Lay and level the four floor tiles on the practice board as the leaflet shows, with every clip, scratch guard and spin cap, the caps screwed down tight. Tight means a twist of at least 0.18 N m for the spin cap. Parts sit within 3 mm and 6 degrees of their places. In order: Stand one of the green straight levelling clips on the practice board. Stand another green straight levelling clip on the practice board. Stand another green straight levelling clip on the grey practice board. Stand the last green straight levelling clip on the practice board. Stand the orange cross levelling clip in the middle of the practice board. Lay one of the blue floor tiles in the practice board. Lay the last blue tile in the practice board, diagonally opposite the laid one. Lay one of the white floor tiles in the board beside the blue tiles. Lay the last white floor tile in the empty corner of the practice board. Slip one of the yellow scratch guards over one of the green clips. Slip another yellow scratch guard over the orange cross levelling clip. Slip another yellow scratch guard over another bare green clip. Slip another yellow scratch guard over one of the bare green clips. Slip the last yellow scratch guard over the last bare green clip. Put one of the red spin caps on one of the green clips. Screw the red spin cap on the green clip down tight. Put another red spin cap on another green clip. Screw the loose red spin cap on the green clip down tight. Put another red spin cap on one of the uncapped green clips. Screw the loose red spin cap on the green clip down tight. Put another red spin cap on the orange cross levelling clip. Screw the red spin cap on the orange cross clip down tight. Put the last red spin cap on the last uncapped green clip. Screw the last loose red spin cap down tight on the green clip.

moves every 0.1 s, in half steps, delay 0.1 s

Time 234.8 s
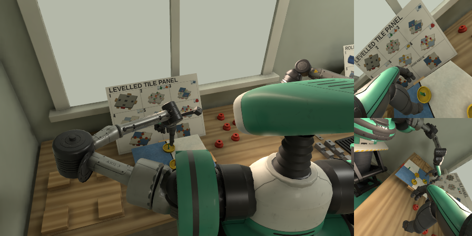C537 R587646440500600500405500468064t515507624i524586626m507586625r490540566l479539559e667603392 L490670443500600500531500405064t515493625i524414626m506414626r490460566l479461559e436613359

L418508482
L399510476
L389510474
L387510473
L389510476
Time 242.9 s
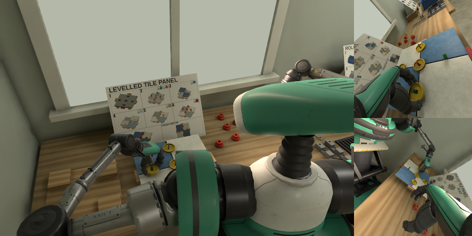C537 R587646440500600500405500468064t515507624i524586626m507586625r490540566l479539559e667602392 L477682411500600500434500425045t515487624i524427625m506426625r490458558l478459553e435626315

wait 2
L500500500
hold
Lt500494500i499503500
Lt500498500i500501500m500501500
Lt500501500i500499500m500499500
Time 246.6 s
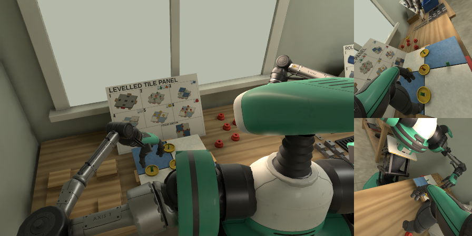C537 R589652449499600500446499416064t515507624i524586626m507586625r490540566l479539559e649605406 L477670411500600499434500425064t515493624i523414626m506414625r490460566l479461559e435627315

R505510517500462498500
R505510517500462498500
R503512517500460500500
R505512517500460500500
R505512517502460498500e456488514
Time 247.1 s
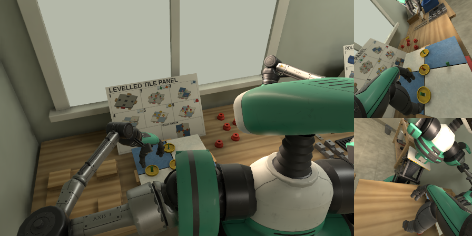C537 R591655453499600499479499402064t515507624i524586626m507586625r490540566l479539559e638607411 L477670411500600499434500425064t515493624i523414626m506414625r490460566l479461559e435627315

R505510517502462498500e458476508
R505508517502462498500e455478509
R505508517500460500500e454478505
R505510517500460500500e452476505
R504510519502460498500e455476501
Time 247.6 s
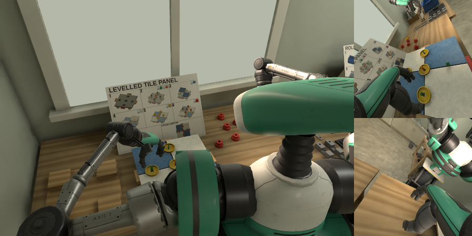C537 R592658458499600499515499401064t515507624i524586626m507586625r490540566l479539559e626601413 L477670411500600499434500425064t515493624i523414626m506414625r490460566l479461559e435627315

R502510519502460498500e458488504
R503508517500460498500e465492499
R505512515500460500500e471494500
R505512517500460500500e478500500
R504510519500462498500
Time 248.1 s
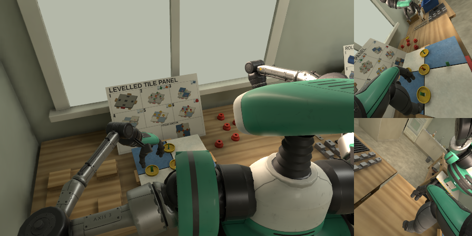C537 R593661463500600499549500413064t515507624i524586626m507586625r490540566l479539559e618599414 L477670411500600499434500425064t515493624i523414626m506414625r490460566l479461559e435627315

R505510517502462498500
R505512517502460500500
R505510517500460500500
R505510517500460498500
R505510517500460498500
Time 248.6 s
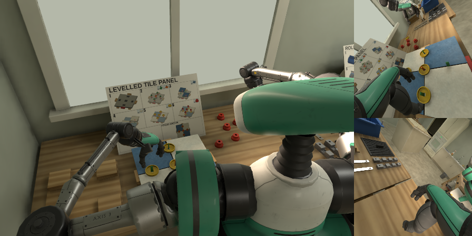C537 R594664468500600499577499436064t515507624i524586626m507586625r490540566l479539559e615600414 L477670411500600499434500425064t515493624i523414626m506414625r490460566l479461559e435626315

R505510517502462500500
R505510517502462500500
R505510517500460500500
R505510517500460500500
R505512517500462500500e516502499
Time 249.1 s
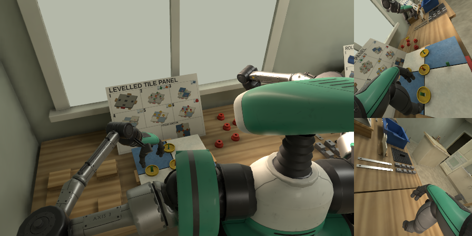C537 R595667472500600499595500467064t515507624i524586626m507586625r490540566l479539559e617598413 L477670411500600499434500425064t515493624i523414626m506414625r490460566l479461559e435626315

R505510517500462498500e518502500
R505510517500460498500
R504510519502460500500
R504508519502462500500
R505510517500462500500
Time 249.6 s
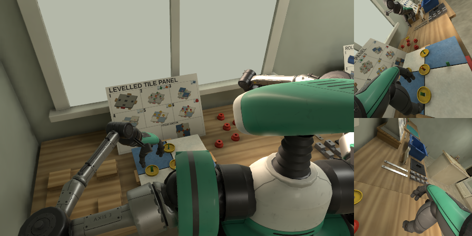C537 R596670477500600500600500503064t515507624i524586626m507586625r490540566l479539559e621597413 L477670411500600499434500425064t515493624i523414626m506414625r490460566l479461559e435627315

R505510515500460500500
R507512518500460500500
R505512517502462500500 L500500500
R505510517502462500500e533508498
R504510519500460500500e539516500
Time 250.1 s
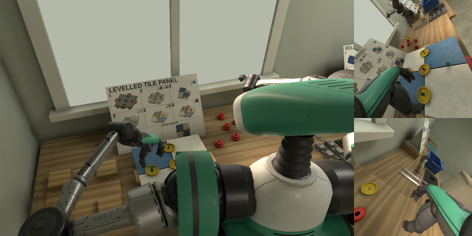C537 R597673482500600500593500538064t515507624i524586626m507586625r490540566l479539559e628597412 L477670411500600499434500425064t515493624i523414626m506414625r490460566l479461559e435627315

R506510522500460500500e533514498
R503514527500462500500
R500508533502462500500
R497510536502460500500
R496510540502460500500
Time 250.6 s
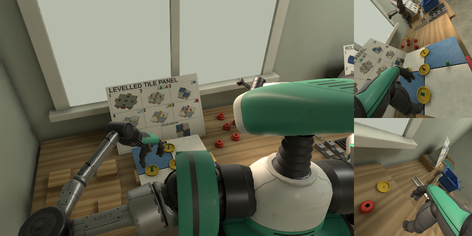C537 R598676489500600500573500568064t515507624i524586626m507586625r490540566l479539559e633600411 L477670411500600499434500425064t515493624i523414626m506414625r490460566l479461559e435627315

R497510548500460500500
R495510556500462500500
R492512562502462500500
R489512563502460500500
R489510565502460500500
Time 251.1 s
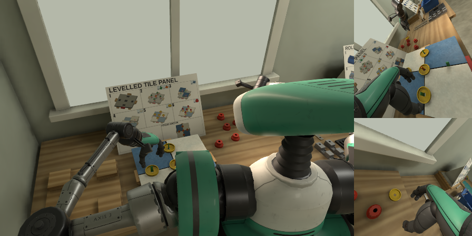C537 R596679504501600499544500590064t515507624i524586626m507586625r490540566l479539559e631606413 L477670411500600499434500425064t515493624i523414626m506414625r490460566l479461559e435627315

R489510563502462500500
R491510555502468500500
R491506543502476502500
R495502525502486502500
hold
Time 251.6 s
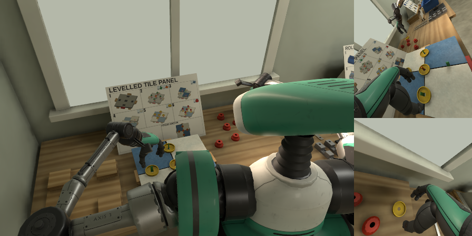C537 R593681517500600499520501598064t515507624i524586626m507586625r490540566l479539559e623616416 L477670411500600499434500425064t515493624i523414626m506414625r490460566l479461559e435627315

R500500500
hold
R500502500
R495516503
R491536504
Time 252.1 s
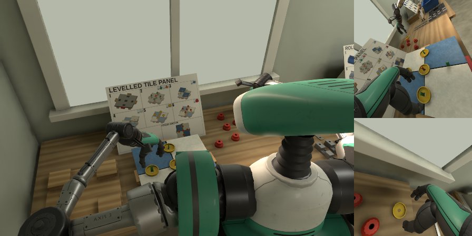C537 R593682517500600500520500598064t515507624i524586626m507586625r490540566l479539559e622617416 L477670411500600499434500425064t515493624i523414626m506414625r490460566l479461559e435627315

R489550506
R491554506
R493548503
R498540502
R500528500
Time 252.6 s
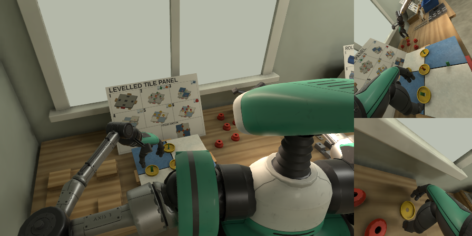C537 R591695518500600500520500598064t515507624i524586626m507586625r490540566l479539559e615626416 L477670411500600499434500425064t515493624i523414626m506414625r490460566l479461559e435627315

R498520500
hold
hold
R500502500
hold
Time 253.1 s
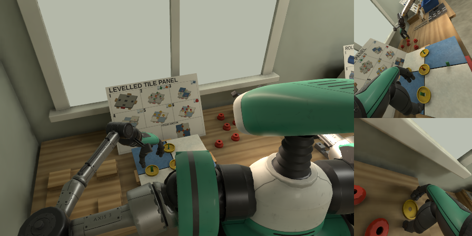C537 R591697518500600500520500598064t515507624i524586626m507586625r490540566l479539559e613628415 L477670411500600499434500425064t515493624i523414626m506414625r490460566l479461559e435627315

hold
R500500500t500503500i500498500m500497500
Rt500505500i500496500m500495500
Rt500505500
Rt500505500i500495500m500495500
Rt500505500i500495500m500495500
Ri500495500m500495500
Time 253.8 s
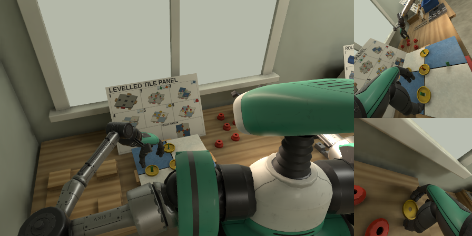C537 R591697518500600500520500598054t515512624i524581626m506580625r490540566l479539559e613628415 L477670411500600499434500425064t515493624i523414626m506414625r490460566l479461559e435627315

Rt500504500i500495500m500495500
R500494500t500504500i500494500m500495500
R500472500t500499500i500494500m500499500
R498446498t500499500i500494500
R487422481500494500500t500505499i499499499m500498499
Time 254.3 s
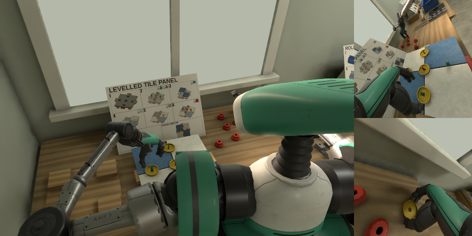C537 R591694518500600500520500598047t515512624i524574626m506576626r490540566l479539559e616624416 L477670411500600499434500425064t515493624i523414626m506414625r490460566l479461559e435627315

R475412462500486500500t500511499i499499499m500496499r500500497l500500498
R463416442500478500500
R453426429500474500500i500497500r500500497l501500497
R446432422498472500500t501508500i500496500m500495499r500500497e551434478
R444438422498470502500r500500497l501501498e544442476
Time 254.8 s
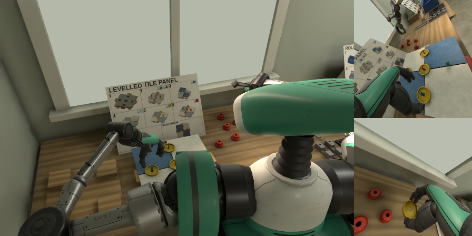C537 R582673505500600502504498600045t515515624i524575625m506576625r490540563l479539557e633604412 L477670411500600499434500425064t515493624i523414626m506414625r490460566l479461559e435627315

R441446417498468502500r500500497l500500498
R440458413498468500500
R436466410498466500500t500508499r500501497l500500498
R435478407498466500500
R435488407498464500500
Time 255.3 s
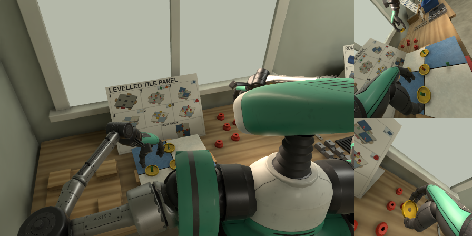C537 R567662483500600501475499597045t516514625i524574626m507575625r491541559l479539554e641595407 L477670411500600499434500425064t515493624i523414626m506414625r490460566l479461559e435627315

R433496407498464500500r499501499l500501499
R433500407498464502500
R433500405498464502500e495486497
R435500406498466500500e490484498
R435500406498466500500
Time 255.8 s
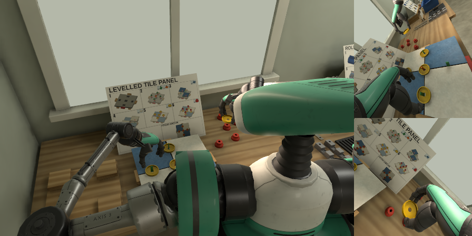C537 R550661458500600501446499584045t516514625i524574626m507575625r490542558l479540552e641592406 L477670411500600499434500425064t515493624i523414626m506414625r490460566l479461559e435627315

R435500407498464500500
R435500407498464500500
R435502407500466502500
R435506406500466502500
R435512406500466500500e457494510
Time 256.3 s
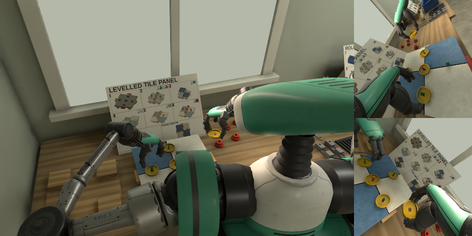C537 R534661434500600501423499563045t516514625i524574626m507575625r490542558l479540552e634591408 L477670411500600499434500425064t515493624i523414626m506414625r490460566l479461559e435627315

R435518407498466500500
R436526410498466500500
R438532412500466500500
R440538413500468502500
R443540417500470502500
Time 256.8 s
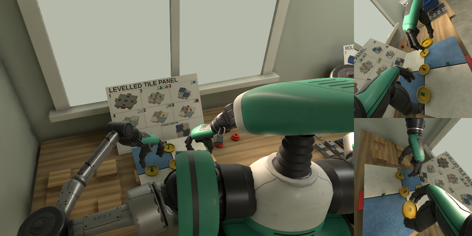C537 R517667410501600501407500537045t516514625i524574626m507575625r490542558l479540552e619593412 L477670411500600499434500425064t515493624i523414626m506414625r490460566l479461559e435627315

R451536429500474502500
R462528446500480500500
R480514469500488500500
R494504489
hold
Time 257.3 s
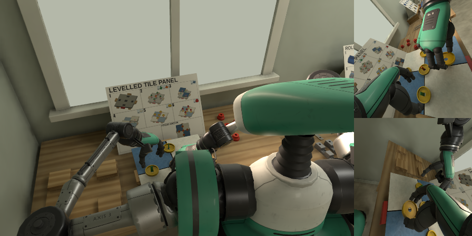C537 R507674395500600500402500519045t516514625i524574626m507575625r490542558l479540552e609597413 L477670411500600499434500425064t515493624i523414626m506414625r490460566l479461559e435627315

R502500500
hold
hold
R496502499
R493506496
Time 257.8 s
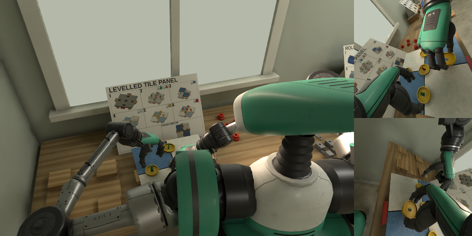C537 R507675395500600500402500519045t516514625i524574626m507575625r490542558l479540552e609597413 L477670411500600499434500425064t515493624i523414626m506414625r490460566l479461559e435627315

R493512496
R496516497
R500522500t499508499l500501500
R502526500
R502524500
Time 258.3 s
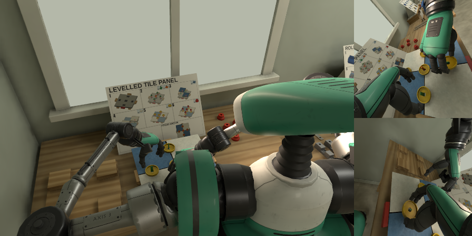C537 R506680395500600500402500519045t515514624i524574626m507575625r490542558l478541552e607600413 L477670411500600499434500425064t515493624i523414626m506414625r490460566l479461559e435627315

R500520500e494506501
R500516500
R500510500
R500504500
hold
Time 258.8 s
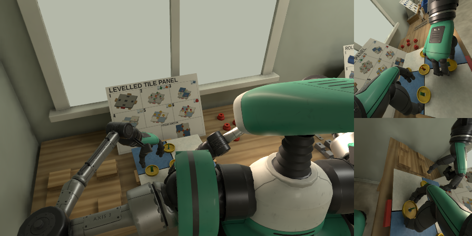C537 R506683395500600500402500519045t515514624i524574626m507575625r490542558l478541552e606601413 L477670411500600499434500425064t515493624i523414626m506414625r490460566l479461559e435627315

hold
Rt500506499i500498499m500497499
Rt500502500i500499500m500499500
Rt500499500i500501500m500501500
Rt500499500i500501500m500501500
Rt500498500i500502500m500502500
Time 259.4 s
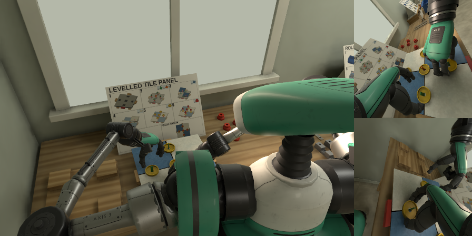C537 R506683395500600500402500519048t515513624i524575625m507577625r490542558l478541552e606602413 L477670411500600499434500425064t515493624i523414626m506414625r490460566l479461559e435627315

Rt500498500i500503500m500503500
Rt500495500i500507500m500506500r500500501l500499501
Rt500494500i500510500m500509500r500499504
Rt500496500m500507500l501498503
Rl501498503
Rr500500502l501498503
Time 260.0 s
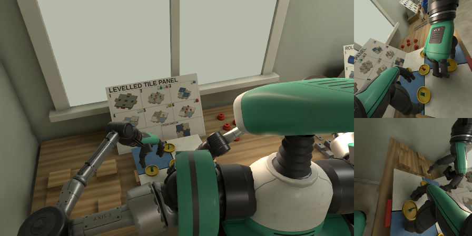C537 R506683395500600500402500519064t514507624i524586626m507586625r490541561l478540555e606602413 L477670411500600499434500425064t515493624i523414626m506414625r490460566l479461559e435627315

Rr500500502l501499502
R500496500t501501500r500500502l500500502
R500474498r500500502
R500450498r500500502l500500501
R500438500r500500502l500500501
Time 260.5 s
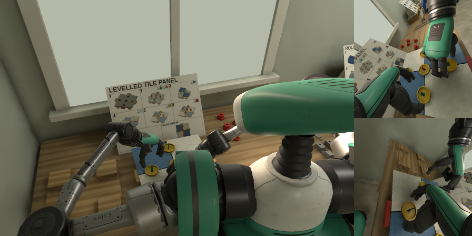C537 R506678395500600500402500520064t515507624i524586626m507586625r490541565l478538558e607599413 L477670411500600499434500425064t515493624i523414626m506414625r490460566l479461559e435627315

R500442500
R500464500l500501501
R500486500498500500500
hold
hold
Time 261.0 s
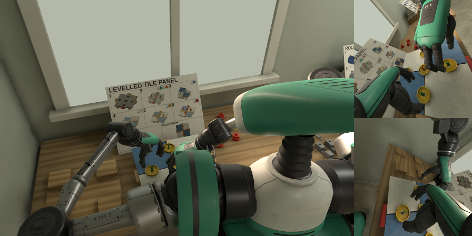C537 R506670395500600500402500520064t515507624i524586626m507587625r490541566l478539559e608594412 L477670411500600499434500425064t515493624i523414626m506414625r490460566l479461559e435627315

R523498509500506500500 Lt500497500i500502500m500503500
R549496518500514500500 Lt500491500i500507500m500509500
R576494529500522500500 Lt500499500i500499500m500501500
R591494536500526500500 Lt500494500i500502500m500502500r500500499l500499499
R598492540500530500500 Lt500499500i500502500m500503500r500500501l500500501
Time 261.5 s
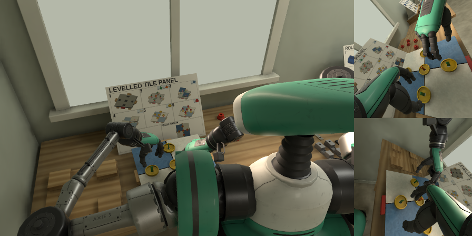C537 R520669401500600500406500533064t515507624i524586626m507587625r490541566l478539559e622593411 L477670411500600499434500425057t515488624i523416626m506418626r490460566l479461559e435627315

R598492538500530500500e595486476 L504500503500498500500t500496500m500505500l500500501
R600492538500530498500 L524502515500490500500t500496500i500504500m500505500r500500501
R600492540500530498500 L547504532500482500500t500496500i500505500m500503500
R602492543500530498500 L572506549502472500500t500501500i500501500m500501500
R602492541498530498500 L588510558502464500500t500496499i500503499m500503499r500500498l500500499
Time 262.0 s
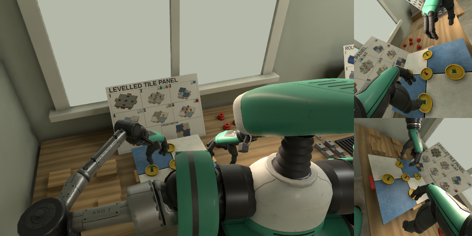C537 R546667411499600500418499557064t515507624i524586626m507587625r490541566l478539559e648592403 L485671417500600499444499417045t515483624i523423626m506424626r490460567l479461560e433623324

R602492541498530498500 L597510564502462498500t500499500i500502500m500501500r500500499
R602492541500530498500e584512439 L599510565502460498500t500497500m500502500
R602492541500530498500e581514432 L599510565502460498500t500500501m500499500r500500501l501500500
R600492540500528500500e573524431 L597510564502460500500e540456657
R600494540500528500500e567532430 L597512564502460500500e561462655
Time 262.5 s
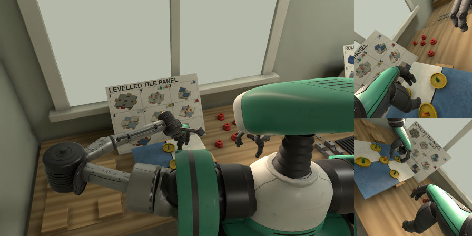C537 R572665422499600500436499577064t515507624i524586626m507587625r490541566l478539559e670597386 L510674434500600499476499403042t515482625i523425626m506425625r490460566l479461559e436612360

R602492541500530498500 L599508567502460498500e581472645
R602492539498530498500 L599510567502460498500e596484633
R600492538498530498500 L597510566502460500500t500500499e605492619
R600490540500530498500 L597510564502460500500e618500605
R600492538500530498500e528548442 L597512564502460500500e625508590
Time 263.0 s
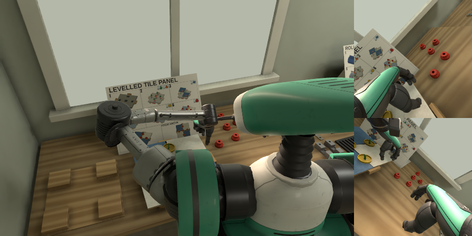C537 R598663432499600500459500591064t515507624i524586626m507587625r490541566l478539559e683607368 L535677451500600499512499401042t515481624i523425626m506425625r490460566l479461559e461608394

R598492540500530498500 L597510564502460500500e632512575
R595494537498528500500 L597510564500460500500e635520560
R579492532500524500500 L595508564500460498500e638520544
R561494522500518498500 L592512561502462498500
R534496513500510498500 L579510553502468500500
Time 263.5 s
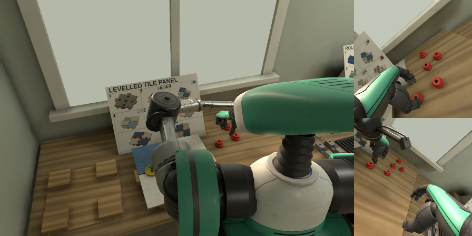C537 R620661441499600500481500598064t515507624i524586626m507587625r490541566l478539559e687615358 L560680468500600499546499411042t515482624i523425626m506425625r490460566l479461559e497613408

R511498504 L561506541502474500500
L532502523502484500500
hold
hold
hold
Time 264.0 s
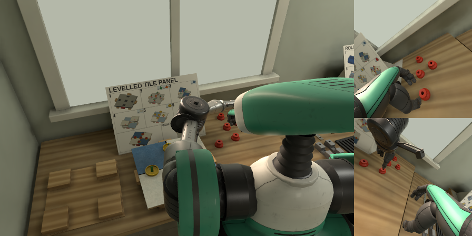C537 R622661442500600500483500598064t515507624i524586626m507587625r490541566l478539559e687615357 L569681474500600500557500418042t515482624i523425626m506425625r490460566l479461559e511617409

hold
hold
L500518500e498526500
L500536502e498544498
L500546502e503550496
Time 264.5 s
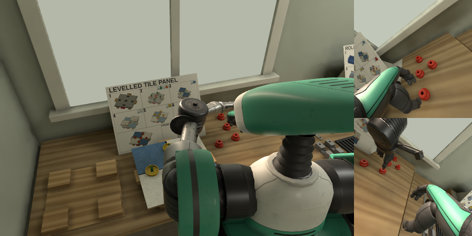C537 R622661442500600500483500598064t515507624i524586626m507587625r490541566l478539559e687615357 L569685474500600500556500417042t515482624i523425626m506424625r490460566l479461559e511621408

L502544500e505546497
L502542500e503544495
L500536500e503538495
L500520500e501522496
L500506498
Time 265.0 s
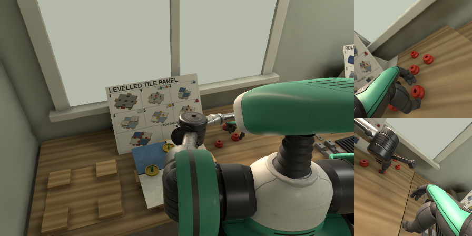C537 R622661442500600500483500598064t515507624i524586626m507587625r490541566l478539559e687615357 L569694474500600500556500417042t515482624i523425626m506424625r490460566l479461559e512631407

hold
hold
Lt500498500i500504499m500502500
Lt500496500i500506499m500505500
Li500505500
Lt500496500i500504500m500505500
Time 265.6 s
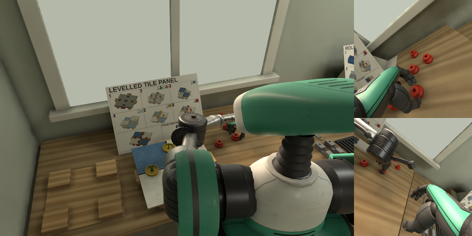C537 R622661442500600500483500598064t515507624i524586626m507587625r490541566l478539559e687616357 L569694474500600500556500417036t515479624i523429625m506428625r490460566l479461559e512631407

Lt500497500i500503500m500505500
Lt500497500i500504500
Lt500497500i500504500m500505500
Lt500497500i500504500m500505500
Lt500496500i500504500m500505500
